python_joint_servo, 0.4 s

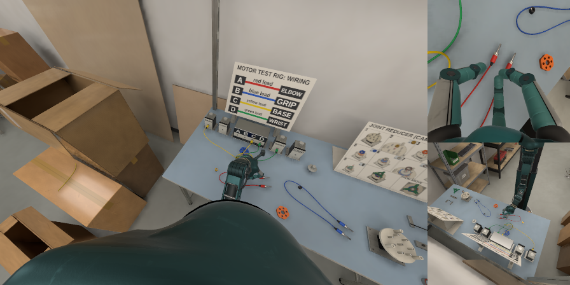R joints 0 -2 120 -16 -70 153, 452 -106 72, 14 -54 -83, -97 -24 0, 18, tips 0 -35 152, 7 4 152, -7 4 152. Torso joints 658. Base. Camera 100 21 764, 57 17 -81, 29 -96 0
arm.servo_j([-0.007, -0.031, 2.095, -0.287, -1.224, 2.665])
arm.gripper.move(0.018)
arm.move_thumb(0.000, -0.035, 0.152)
arm.move_index(0.007, 0.004, 0.152)
arm.move_middle(-0.007, 0.004, 0.152)
torso.move(0.658)
base.move(0.000, 0.000, 0.000)

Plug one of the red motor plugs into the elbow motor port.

arm.servo_j([-0.006, -0.025, 2.109, -0.284, -1.243, 2.659])
arm.gripper.move(0.016)
arm.move_thumb(0.000, -0.036, 0.152)
arm.move_index(0.005, 0.003, 0.151)
arm.move_middle(-0.006, 0.003, 0.151)
torso.move(0.646)
